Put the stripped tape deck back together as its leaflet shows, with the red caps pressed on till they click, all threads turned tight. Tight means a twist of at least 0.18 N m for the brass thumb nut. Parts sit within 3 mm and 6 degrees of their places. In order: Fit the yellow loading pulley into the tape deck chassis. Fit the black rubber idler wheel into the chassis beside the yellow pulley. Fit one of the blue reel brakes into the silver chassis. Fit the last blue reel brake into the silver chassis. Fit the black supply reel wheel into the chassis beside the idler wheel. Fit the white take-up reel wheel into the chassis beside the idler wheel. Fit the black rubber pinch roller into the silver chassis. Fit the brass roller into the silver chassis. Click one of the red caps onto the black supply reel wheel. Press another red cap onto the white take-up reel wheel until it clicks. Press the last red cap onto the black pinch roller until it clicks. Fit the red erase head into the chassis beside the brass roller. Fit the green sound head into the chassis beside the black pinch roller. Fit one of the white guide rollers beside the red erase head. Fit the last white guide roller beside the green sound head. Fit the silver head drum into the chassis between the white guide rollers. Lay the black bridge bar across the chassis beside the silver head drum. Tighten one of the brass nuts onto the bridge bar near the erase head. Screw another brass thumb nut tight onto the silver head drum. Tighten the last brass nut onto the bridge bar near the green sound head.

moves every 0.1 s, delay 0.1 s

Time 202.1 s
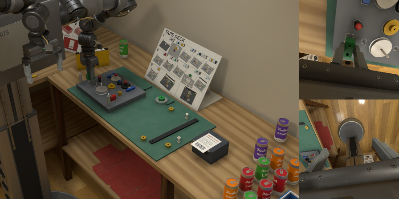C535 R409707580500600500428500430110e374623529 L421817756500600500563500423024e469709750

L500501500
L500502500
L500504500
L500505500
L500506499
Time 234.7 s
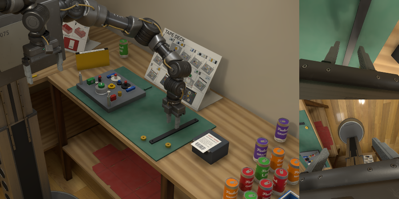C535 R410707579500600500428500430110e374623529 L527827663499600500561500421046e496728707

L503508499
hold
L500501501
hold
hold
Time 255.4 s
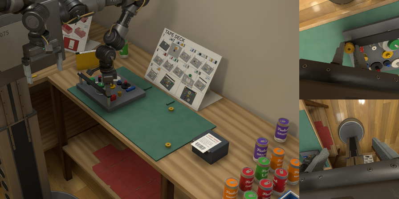C535 R409707580500600500428500430110e374623529 L449809704500600500484500599024e485696741

L500500500500565500500
L500500500500568500500
L500500500500569500500
L500500500500569500500
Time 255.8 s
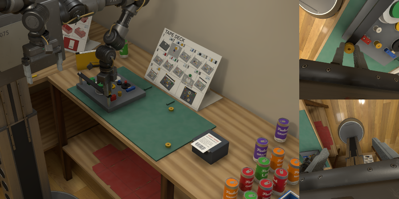C535 R409707580500600500428500430110e374623529 L449809704500600500556500583024e485696741

L500500500500568500500
L500500500500568500500
L500500500500568500500
L500500500500569500500
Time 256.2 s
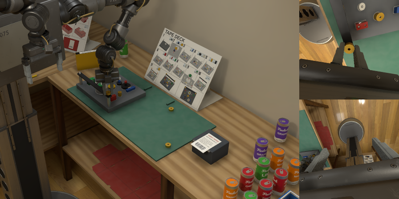C535 R409707580500600500428500430110e374623529 L449809704500600500600500509024e485696741

L500500500500569500500
L500500500500569500500
L500500500500568500500
L500500500500568500500
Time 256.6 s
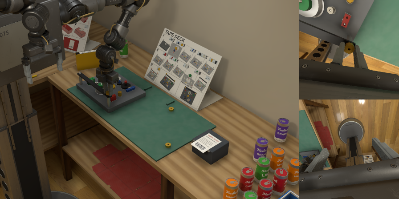C535 R409707580500600500428500430110e374623529 L449809704500600500577500436024e485696741

L500500500500568500500
L500500500500568500500
L500500500499568500500
L500500500499568500500
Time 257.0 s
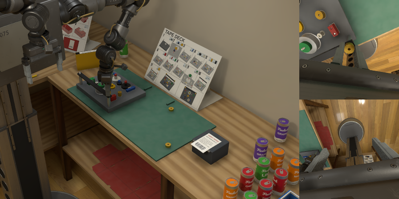C535 R409707580500600500428500430110e374623529 L449810704500600500488500401024e485696741

L500500500500568500500
L500500500500569500500
L500500500499568500500
L500500500499569500500
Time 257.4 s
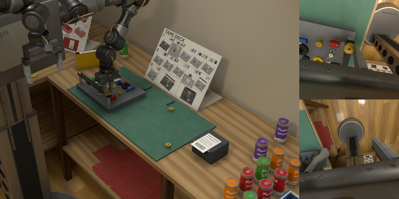C535 R409707580500600500428500430110e374623529 L449810704500600500415500447024e485696741

L500500500500569500500
L500500500500565500500
L500500500500543500500
L500500500500520500500
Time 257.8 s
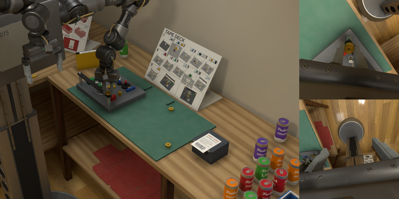C535 R409707580500600500428500430110e374623529 L449810704500600500405500532024e485696741

hold
hold
hold
L500500500500494500511
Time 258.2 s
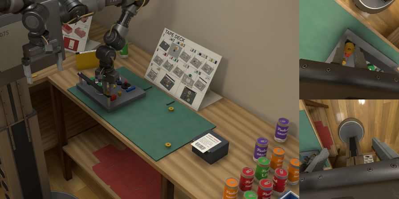C535 R409707580500600500428500430110e374623529 L449810704500600500412500548024e485696741

L500500500500485500500
L500500500500465500500
L500500500500447500500
L500500500500435500500
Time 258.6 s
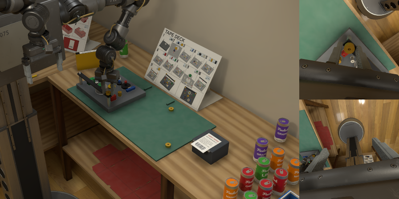C535 R409707580500600500428500430110e374623529 L449810704500600500402500521035e485696741

L500500500500432500500
L499500500500431500500
L499499500500432500500
L500499500500431500500
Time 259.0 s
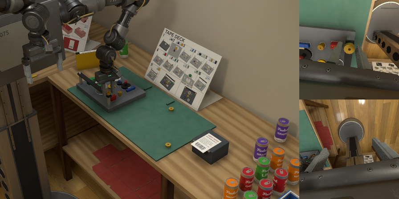C535 R409707580500600500428500430110e374623529 L449810704500600500422500438035e485696741

L500500499500432500500
L500500499500431500500
L500500499500431500500
L500500500500431500500
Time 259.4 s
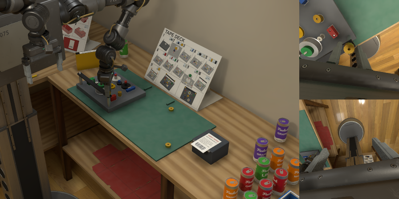C535 R409707580500600500428500430110e374623529 L449810704500600499500499400035e485696741

L500500500500432500500
L500500500500432501500
L500500500500431501500
L500500500500431500500
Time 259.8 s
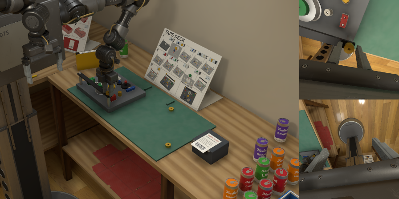C535 R409707580500600500428500430110e374623529 L449810704500600499578500437035e485696741

L499500500501431500500
L499499500500431500500
L500499500500432500500
L500500501500432500500
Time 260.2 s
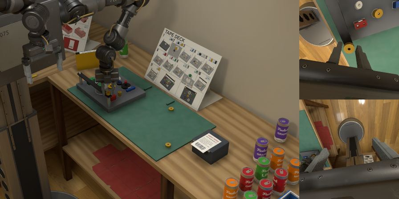C535 R409707580500600500428500430110e374623529 L449810704500600500598500522035e485696741

L500500500500431501500
L500500500500431500500
L500500500500431500500
L499500500500432500500
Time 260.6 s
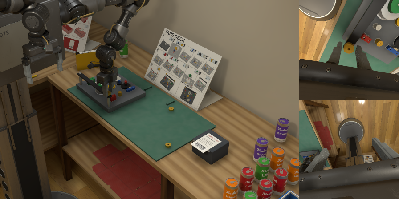C535 R409707580500600500428500430110e374623529 L449810704500600500544500590035e485696741

L500500500500436500500
L500500500500456500500
L500500499500480500500
hold
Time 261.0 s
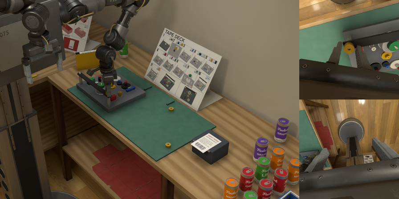C535 R409707580500600500428500430110e374623529 L449810704500600500477500597035e485696741

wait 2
L500500500500501500466
L500500500500503500500
L500500500500509500500
L500499500500517500500
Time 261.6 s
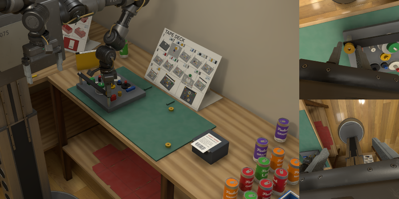C535 R409707580500600500428500430110e374623529 L449810704500600500475500597028e485697741

L500499500500535500500
L500499500500553500500
L500500500500565500500
L500500500500568500500
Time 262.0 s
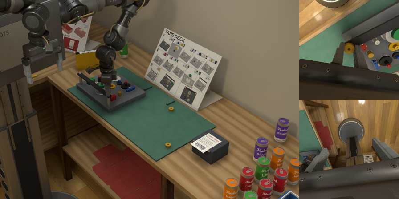C535 R409707580500600500428500430110e374623529 L449810704500600500515500599023e485696741

L500499500500569500500
L500499500500568500500
L500499500500568500500
L500499500500568500500
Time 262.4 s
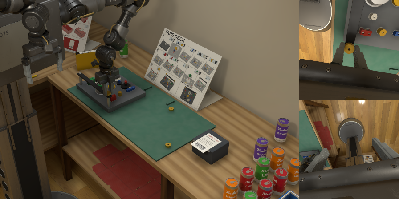C535 R409707580500600500428500430110e374623529 L449810704500600500586500551023e485697741

L500500500500568500500
L500500500500569500500
L500499500500568500500
L500499500500568500500
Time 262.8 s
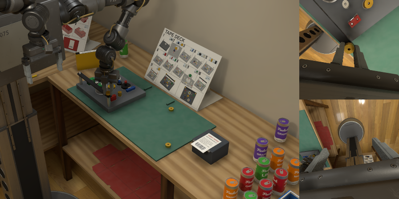C535 R409707580500600500428500430110e374623529 L449810704500600500594500465023e485697741

L500499500500568500500
L500499500500568500500
L500499500500569500500
L500500500500569500500
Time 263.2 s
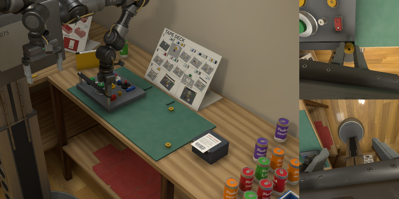C535 R409707580500600500428500430110e374623529 L449810704500600500532500405023e485697741

L500499500500568500500
L500499500500567500500
L500499500500568500500
L500499500500568500500
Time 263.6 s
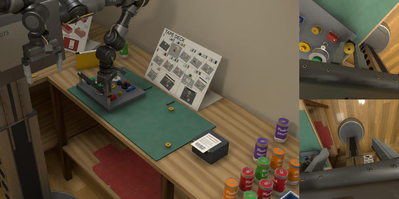C535 R409707580500600500428500430110e374623529 L449810704500600500447500416023e485697741

L500499500500568500500
L500499500500568500500
L500500500500569500500
L500500500500564500500
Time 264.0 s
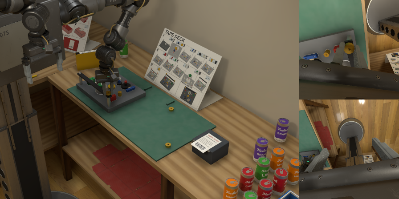C535 R409707580500600500428500430110e374623529 L449810704500600500401500488023e484697741

L500499500500544500500
hold
hold
hold
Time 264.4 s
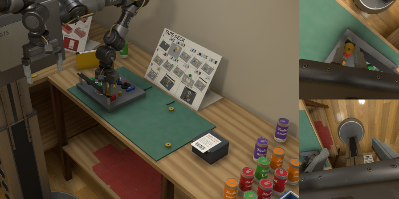C535 R409707580500600500428500430110e374623529 L449810704500600500412500547023e484697741

L500499500500495500511
L500499500500486500500
L500499500500465500500
L500500500500446500500
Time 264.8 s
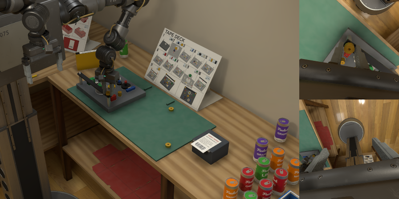C535 R409707580500600500428500430110e374623529 L449810704500600500409500541034e485697741

L500500500500435500500
L500500500500432500500
L500500500500432500500
L500500500500431500500
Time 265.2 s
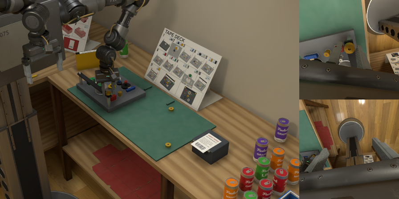C535 R409707580500600500428500430110e374623529 L449810704500600500406500467034e485696741

L500500500500431500500
L499500500500431500500
L499500500500431500500
L499500500500431500500
